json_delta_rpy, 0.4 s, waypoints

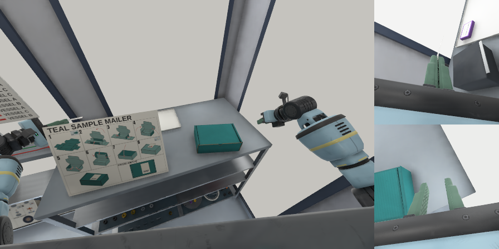R 566 -435 160, 58 0 -81, -1 -100 -1, 30. L 602 517 199, 85 -49 -19, -32 -19 -93, 0. Base. Head -5 42. Camera 93 -7 600, 74 -6 -67, -9 -100 0

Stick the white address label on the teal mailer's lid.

{"right": {"position": {"x": 0.0, "y": 0.0, "z": -0.1}, "grip": 0.22}, "left": {"position": {"x": -1.2, "y": 7.3, "z": 11.0}, "rotation": {"roll": 0.5, "pitch": 0.0, "yaw": -0.5}, "grip": 0.03}, "base": {"forward": -0.1, "left": 0.1, "turn_left": 0.0}}
